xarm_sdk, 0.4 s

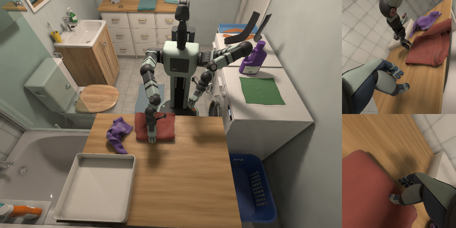R 655 -100 867, -28 -4 -96, 95 10 -29, 48, tips 17 28 105, 18 88 104, 3 89 105, -11 89 102. L 462 122 984, 13 -8 -99, -87 46 -15, 23, tips 13 -21 104, 17 -57 105, 3 -57 105, -11 -57 102. Base. Camera 1150 83 1821, -58 -8 -81, -14 99 0
right.set_servo_cartesian([655.3, -99.7, 866.6, -163.4, 0.6, 96.5])
right.set_gripper_position(506)
right.move_thumb(16.8, 27.6, 104.9)
right.move_index(17.5, 87.9, 104.4)
right.move_middle(3.2, 88.5, 105.2)
right.move_ring(-10.9, 89.1, 101.8)
left.set_servo_cartesian([462.0, 121.8, 984.0, -171.2, -0.2, -118.1])
left.set_gripper_position(245)
left.move_thumb(12.6, -21.3, 104.3)
left.move_index(17.5, -57.0, 105.2)
left.move_middle(3.4, -57.1, 105.1)
left.move_ring(-10.5, -57.4, 101.8)
base.move(0.0, 0.0, 0.0)

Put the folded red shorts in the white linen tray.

right.set_servo_cartesian([655.8, -99.9, 845.2, -163.4, 0.6, 96.5])
right.set_gripper_position(503)
right.move_thumb(16.8, 27.7, 104.9)
right.move_index(17.4, 87.8, 104.3)
right.move_middle(3.2, 89.0, 105.1)
left.set_servo_cartesian([461.9, 121.9, 984.0, -171.2, -0.2, -118.1])
left.set_gripper_position(247)
left.move_thumb(12.9, -20.5, 103.9)
left.move_index(17.4, -57.9, 105.1)
left.move_middle(3.2, -57.6, 105.1)
left.move_ring(-10.5, -57.5, 101.8)
base.move(0.2, 0.0, 0.0)
